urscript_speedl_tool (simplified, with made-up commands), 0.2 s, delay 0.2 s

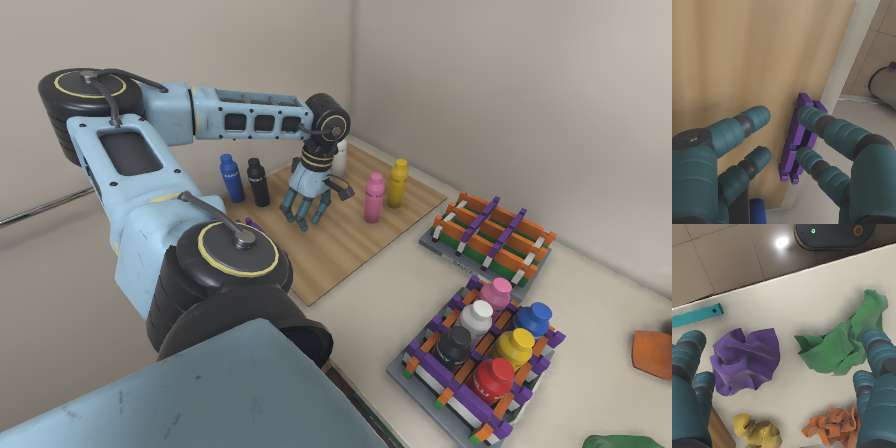R 423 290 -180, 0 100 0, -47 0 88, 112, tips 19 -66 131, 19 66 131, -19 66 131, -19 -66 131. L -70 450 468, -24 97 -8, -56 -20 -80, 19, tips 19 17 131, 19 -18 131, -19 -18 131, -19 18 131. Base. Head 62 45. Camera 1453, 0 71 71, 100 0 0

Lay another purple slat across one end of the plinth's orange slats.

right: speedl(in_tool([0.000, 0.000, 0.000, 0.00, 0.00, 0.00]), a=5)
right: rq_move(0)
right: set_thumb([0.000, 0.000, 0.000])
right: set_index([0.000, 0.000, 0.000])
right: set_middle([0.000, 0.000, 0.000])
right: set_ring([0.000, 0.000, 0.000])
left: speedl(in_tool([-0.038, 0.043, 0.090, -0.15, -0.24, 0.32]), a=5)
left: rq_move(211)
left: set_thumb([0.000, 0.000, 0.000])
left: set_index([0.000, 0.000, 0.000])
left: set_middle([0.000, 0.000, 0.000])
left: set_ring([0.000, 0.000, 0.000])
set_base([0.000, 0.000, 0.00])
set_head([0.00, 0.00])
